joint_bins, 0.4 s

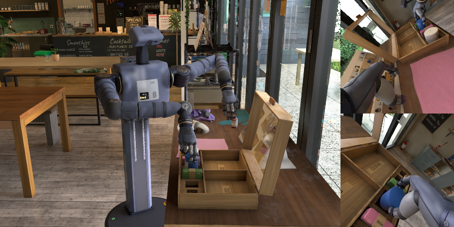R joints 82 12 -90 86 45 -91 95, 603 -1 112, 1 1 -100, 94 -35 1, 52, tips 14 12 124, 24 79 125, 6 79 125, -10 43 56, -22 42 51. L joints 61 111 -63 140 82 -47 23, 359 359 183, 0 0 -100, -97 25 0, 60, tips 15 -10 124, 24 -84 125, 6 -84 126, -10 -40 66, -21 -40 59. Torso joints 683. Base. Camera 1794 -682 743, -86 42 -30, 44 90 -2

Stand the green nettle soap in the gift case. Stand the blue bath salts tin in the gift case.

123 129 126 127 123 133 130 99 128 128 128 128 128 128 128 128 128 128 128 128 128 128 128 128 128 128 128 128 128 128 159 128 128 128 128 128 128 128 128 128 128 128 128 128 128 128 128 128 128 128
